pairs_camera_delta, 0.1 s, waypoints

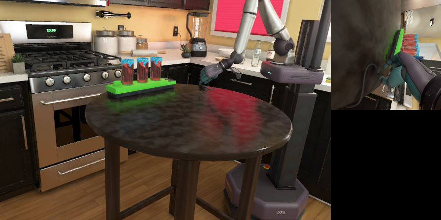R 223 -162 1616, -48 50 72, -76 18 -63, 17, tips 15 24 124, 15 70 125, 6 43 74, -10 40 66, -21 39 59. Base. Camera 1308, 6 -94 -33

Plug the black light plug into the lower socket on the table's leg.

position x=-1 y=+18 z=+7 rotation rx=+0.0 ry=-0.1 rz=+0.1 grip=-5 thumb thumb_x=+0 thumb_y=+4 thumb_z=+0 index index_x=+0 index_y=-4 index_z=+0 middle middle_x=+0 middle_y=+0 middle_z=-1 ring ring_x=+0 ring_y=+0 ring_z=-1 little little_x=+0 little_y=+0 little_z=+0 | base forward=+0 left=+0 turn_left=+0.0
